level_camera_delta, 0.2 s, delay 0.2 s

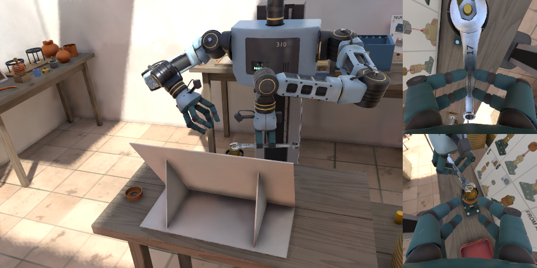R -20 506 945, 61 67 -43, -57 0 -82, 30, tips 19 -23 131, 19 23 131, -19 23 131, -19 -23 131. L 148 575 887, -1 100 0, 9 0 100, 8, tips 19 12 109, 19 -12 109, -19 -12 109, -19 11 109. Base. Camera 1503, -4 50 87, 100 9 0

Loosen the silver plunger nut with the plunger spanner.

R500500500500500500501t500500500i500500500m500500500r500500500 L497500524500471500492t500492494i500512491m500510493r500491494 B500500500
